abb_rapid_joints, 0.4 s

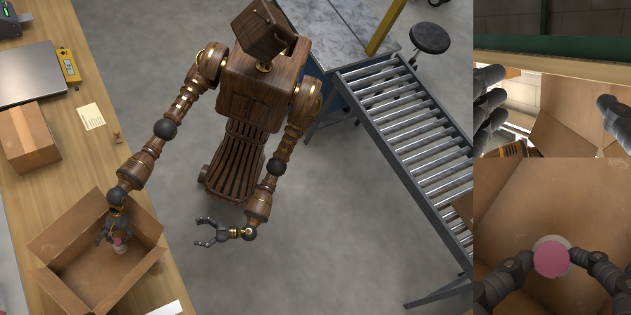R joints 72 8 19 16 -66 62, 862 -304 983, 46 14 -88, 30 -95 0, 28, tips 0 -24 145, 23 78 145, 0 22 147, -23 78 145. L joints 27 -4 54 -103 69 -6, 661 -19 853, 29 -93 -21, 96 29 2, 83, tips 0 51 145, 23 -50 147, 0 -50 146, -23 -50 147. Torso joints 777. Camera 1238 115 2655, -49 -5 -87, -33 93 13
T_ROB_R: MoveAbsJ [72.1,8.4,19.1,15.5,-65.6,62.0], vmax, fine, tool0;
T_ROB_R: g_MoveTo 28.2;
T_ROB_R: Set_thumb [0.0,-24.0,144.6];
T_ROB_R: Set_index [23.0,77.7,144.6];
T_ROB_R: Set_middle [0.0,21.8,146.9];
T_ROB_R: Set_ring [-23.0,78.0,145.3];
T_ROB_L: MoveAbsJ [27.3,-3.7,53.6,-102.7,69.3,-6.3], vmax, fine, tool0;
T_ROB_L: g_MoveTo 82.9;
T_ROB_L: Set_thumb [0.0,51.1,145.0];
T_ROB_L: Set_index [23.0,-49.7,147.0];
T_ROB_L: Set_middle [0.0,-49.5,146.5];
T_ROB_L: Set_ring [-23.0,-49.5,146.6];
Set_torso [776.8];

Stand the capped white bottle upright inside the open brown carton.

T_ROB_R: MoveAbsJ [71.9,8.4,19.3,15.5,-65.8,62.0], vmax, fine, tool0;
T_ROB_R: g_MoveTo 46.9;
T_ROB_R: Set_thumb [0.0,-33.9,144.6];
T_ROB_R: Set_index [23.0,91.7,136.6];
T_ROB_R: Set_middle [0.0,31.3,146.8];
T_ROB_R: Set_ring [-23.0,92.0,137.3];
T_ROB_L: MoveAbsJ [27.3,-3.7,53.7,-102.7,69.3,-6.3], vmax, fine, tool0;
T_ROB_L: g_MoveTo 83.3;
T_ROB_L: Set_thumb [0.0,51.3,144.9];
T_ROB_L: Set_index [23.0,-50.1,147.0];
